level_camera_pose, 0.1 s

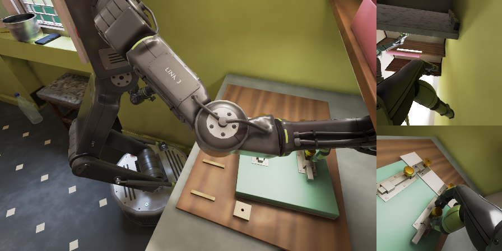R 334 462 339, 0 100 -1, 6 1 100, 34, tips 15 22 124, 24 72 126, 6 71 125, -10 40 66, -22 39 60. L -131 547 919, 47 -73 50, -76 -3 65, 96, tips 15 12 123, 21 -106 124, 4 -106 125, -13 -107 122, -28 -104 102. Base. Camera 1344, -2 72 70, 100 3 0
R583616335500600499506501600034t500500500i500500500m500500500r500500500l500500500 L467637480547427550424497565096t500500500i500500500m500500500r500500500l500500500 B500500500

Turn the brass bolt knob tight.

R583615335500600499474501597034t501501500
